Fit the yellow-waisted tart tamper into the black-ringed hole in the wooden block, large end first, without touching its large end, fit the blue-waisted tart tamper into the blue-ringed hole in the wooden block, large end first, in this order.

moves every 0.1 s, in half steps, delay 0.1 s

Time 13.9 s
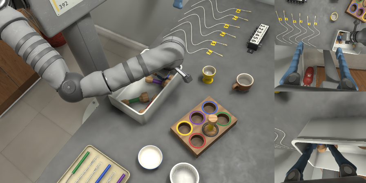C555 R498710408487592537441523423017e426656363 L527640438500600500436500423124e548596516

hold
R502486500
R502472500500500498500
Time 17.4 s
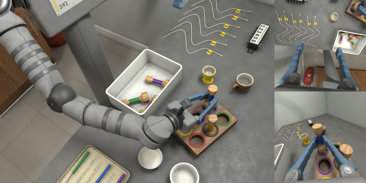C555 R539689363578526557558500419016e412668361 L527640438500600500436500423124e548596516

hold
hold
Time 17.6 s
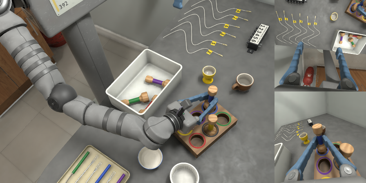C555 R539690363578526556558500419016e413668361 L527640438500600500436500423124e548596516

hold
R500504500
R500508500
R500510500
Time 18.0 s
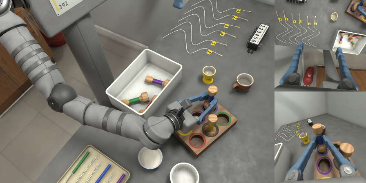C555 R539691363578526556558500419016e412668361 L527640438500600500436500423124e548596516

R502512500498500500500
R502514500
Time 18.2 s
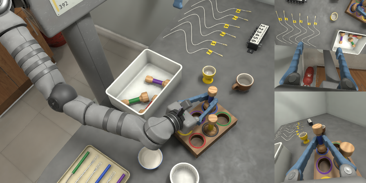C555 R539692363578526556558500419016e413668362 L527640438500600500437500423124e548596516

R500516500
R500518500
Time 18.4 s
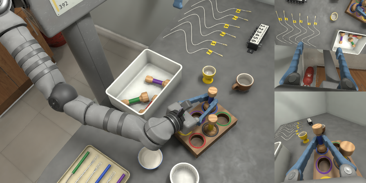C555 R539693363578527556558500419016e413668362 L527640438500600500437500423124e548596516

R500520500
R500522500
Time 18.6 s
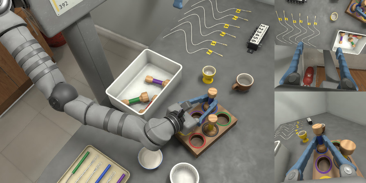C555 R539694363578527556558499419016e413668362 L527640438500600500437500423124e548596516

R500524500
R500526500
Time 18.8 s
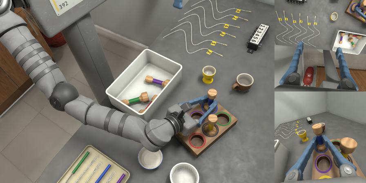C555 R539696363578527556558499419016e414668363 L527640438500600500437500423124e548596516

R500524500
R500516500
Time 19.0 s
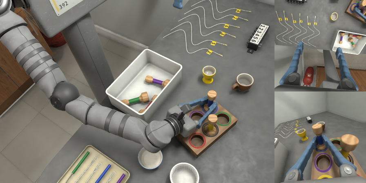C555 R539698363578527556558500419016e414668363 L527640438500600500437500423124e548596516

hold
hold
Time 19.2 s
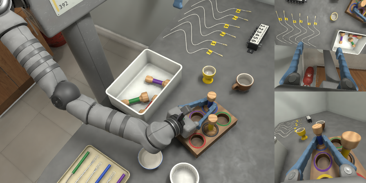C555 R539700363578527556558500419016e415668364 L527640438500600500437500423124e548596516

hold
R500502500
R500500500500500500528
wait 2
